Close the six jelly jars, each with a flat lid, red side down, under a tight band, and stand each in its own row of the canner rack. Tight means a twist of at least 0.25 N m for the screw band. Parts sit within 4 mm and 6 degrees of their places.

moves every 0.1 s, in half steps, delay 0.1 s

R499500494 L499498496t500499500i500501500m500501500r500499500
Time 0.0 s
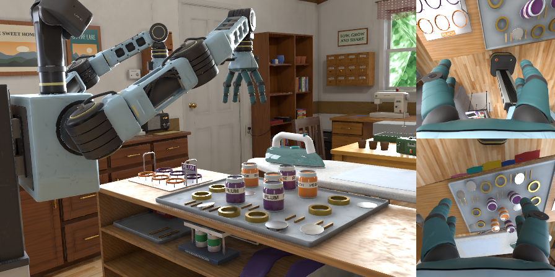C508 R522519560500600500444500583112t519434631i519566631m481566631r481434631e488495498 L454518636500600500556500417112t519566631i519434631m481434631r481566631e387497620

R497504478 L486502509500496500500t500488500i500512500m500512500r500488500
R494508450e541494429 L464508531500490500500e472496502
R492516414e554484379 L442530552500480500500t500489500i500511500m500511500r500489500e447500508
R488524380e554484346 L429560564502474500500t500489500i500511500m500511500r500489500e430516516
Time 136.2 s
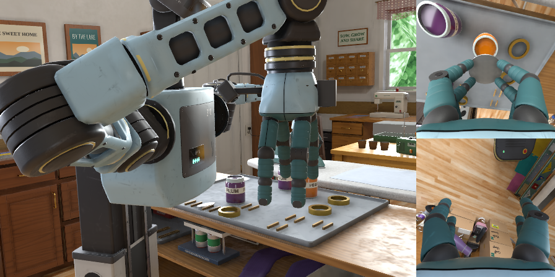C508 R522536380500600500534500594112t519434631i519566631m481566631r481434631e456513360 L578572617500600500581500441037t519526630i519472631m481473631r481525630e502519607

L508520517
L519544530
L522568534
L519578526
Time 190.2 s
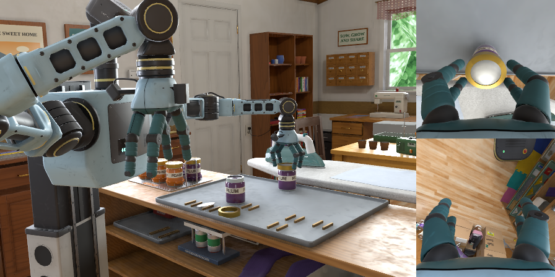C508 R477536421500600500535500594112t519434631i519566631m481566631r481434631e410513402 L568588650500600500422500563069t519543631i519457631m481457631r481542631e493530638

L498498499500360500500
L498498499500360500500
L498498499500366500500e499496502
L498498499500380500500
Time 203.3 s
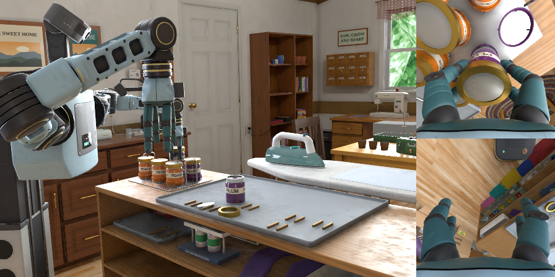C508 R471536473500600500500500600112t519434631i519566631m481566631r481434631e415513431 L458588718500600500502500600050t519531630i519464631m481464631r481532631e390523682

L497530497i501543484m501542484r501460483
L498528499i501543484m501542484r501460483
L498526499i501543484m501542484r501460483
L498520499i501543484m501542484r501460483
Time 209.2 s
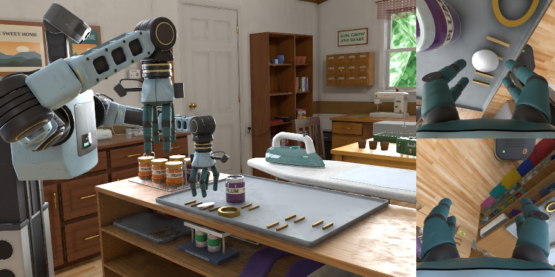C508 R471536472500600500500500600112t519434631i519566631m481566631r481434631e415513431 L490597603500600500455500411065t519541631i519460631m481460631r481540631e442543662

Li500505500m500505500r500495500
Lt500495500i500505500m500505500r500495500
Lt500495500i500505500m500505500r500495500
Lt500499500i500501500m500501500r500499500
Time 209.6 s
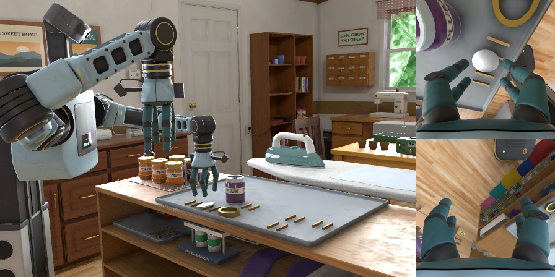C508 R471536472500600500500500600112t519434631i519566631m481566631r481434631e415513431 L490598603500600500455500411054t519535631i519465631m481465631r481535631e442543662

Lt500494500i500509499m500509499r500491499
Lt500499500i500502500m500502500r500498500
Lt500494500i500509499m500509499r500491499
Lt500501500i500499500m500499500r500501500
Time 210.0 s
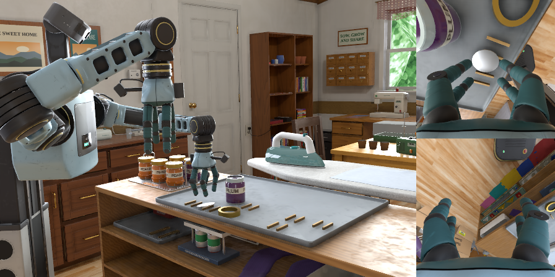C508 R471536472500600500500500600112t519434631i519566631m481566631r481434631e415513431 L490598603500600500455500411043t519530631i519471631m481471631r481529631e442543662

L496502501497504497500
L495508503493510489500
L493518506488520482500
L494526508482526475500
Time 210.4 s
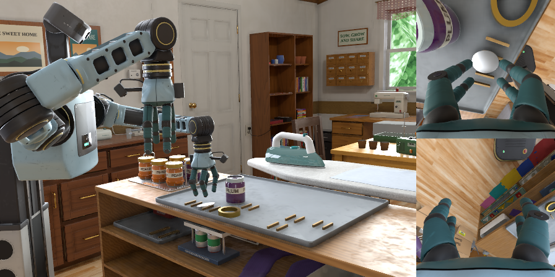C508 R471536472500600500500500600112t519434631i519566631m481566631r481434631e415513431 L490598603503600498452500412043t519530631i519470631m481470631r481530631e441543663

L495534505480528476500
L497544503484522483500
L498544500489512490500
L500536500
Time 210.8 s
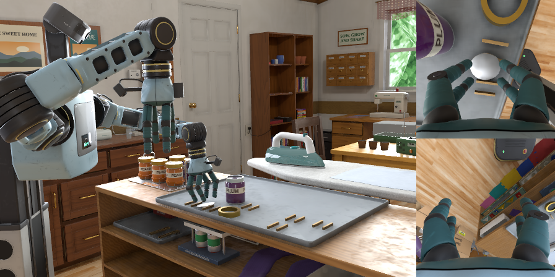C508 R471536472500600500500500600112t519434631i519566631m481566631r481434631e415513431 L490604603514598487440498420044t519530631i519470631m481470631r481530631e434544669

L501522498
hold
hold
Lm500500501r500501501
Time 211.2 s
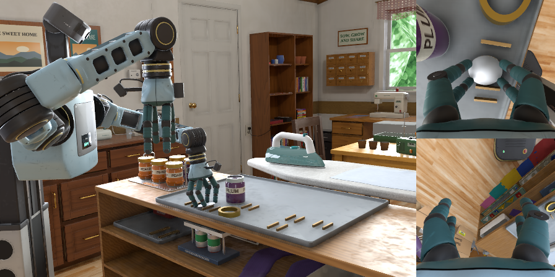C508 R471536472500600500500500600112t519434631i519566631m481566631r481434631e415513431 L490608603515598486439497420044t519530631i519470631m481470630r481530631e433546669

Lm500500501
hold
Lt500496500i500504500m500504500
hold
Lt500496500i500504500m500505500
L498504500t500496500i500504500
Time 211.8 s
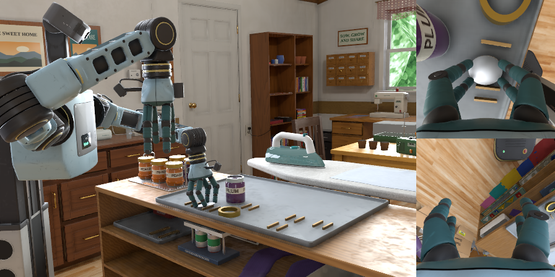C508 R471536472500600500500500600112t519434631i519566631m481566631r481434631e415513431 L490608603515598486439498420039t519528631i519472631m481470631r481531631e433546669

Lt500496500i500504500
Lt500496500i500504500
L498504500500500500500t500496500i500504500m500500501
Lt499500500i500504500
Li500501500m500501500r500499500
Lt500496499i500506499m500506499r500494499
Lt500492498i500511497m500511497r500488497
Lt500490497i500514496m500515496r500485496
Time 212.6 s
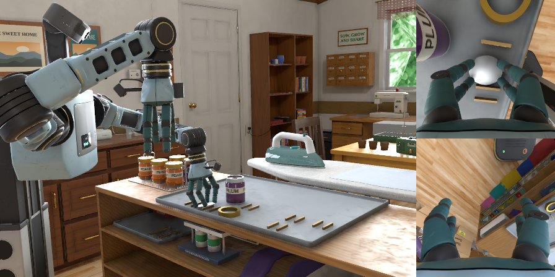C508 R471536472500600500500500600112t519434631i519566631m481566631r481434631e415513431 L490608603515598486439498420035t519526631i519474631m481471631r481530631e433545669

Lm500513497r500487497
hold
Lt500491498
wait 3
L498500500
L495480503
L493450506
L493406506
